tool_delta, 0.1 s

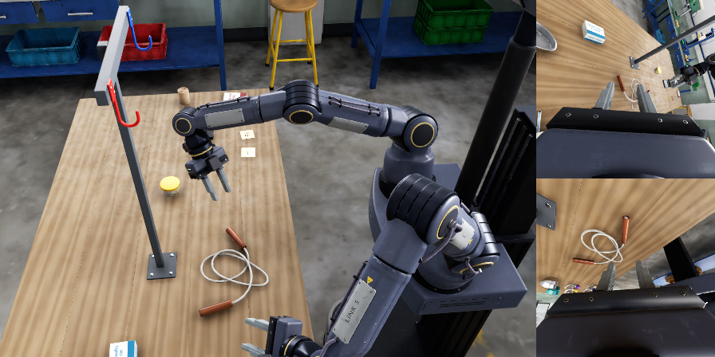R -138 978 965, 37 86 -36, 71 0 71, 36. L -39 913 490, -66 50 56, 15 -64 75, 41. Base. Camera 1953, 0 69 72, 100 0 0

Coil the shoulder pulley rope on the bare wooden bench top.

R496500486500500500500 B500500500
